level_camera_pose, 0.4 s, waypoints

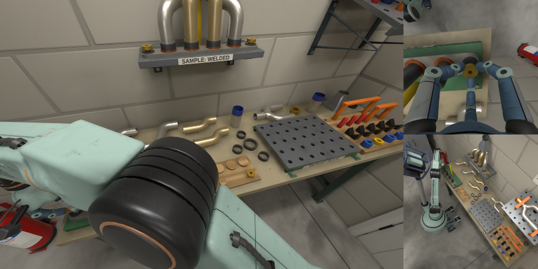R -373 435 154, 0 100 -2, -94 1 35, 24, tips 0 -21 146, 17 9 147, -16 10 146. Base. Head -14 45. Camera 1259, 0 70 71, 100 0 0
R407609289500600498406501535024t500500500i500500500m500500500 B500500500 E500500

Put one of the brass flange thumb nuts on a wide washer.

R407612288499600497406500535008t500515493i482487489m517491491
